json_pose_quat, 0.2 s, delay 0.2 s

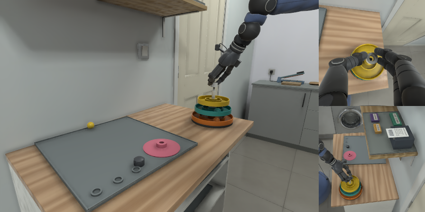R 705 -346 1048, 59 -5 -80, 11 -98 15, 21, tips 0 -23 176, 15 15 176, -15 25 178. Base. Camera 149 389 1167, 78 -57 -27, -59 -81 0
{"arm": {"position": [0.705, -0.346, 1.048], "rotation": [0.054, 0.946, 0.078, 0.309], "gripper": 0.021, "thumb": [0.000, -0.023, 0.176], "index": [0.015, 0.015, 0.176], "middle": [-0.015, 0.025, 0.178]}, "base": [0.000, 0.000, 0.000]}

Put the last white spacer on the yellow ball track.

{"arm": {"position": [0.705, -0.346, 1.028], "rotation": [0.054, 0.945, 0.078, 0.312], "gripper": 0.006, "thumb": [0.000, -0.017, 0.174], "index": [0.015, 0.016, 0.176], "middle": [-0.015, 0.013, 0.174]}}
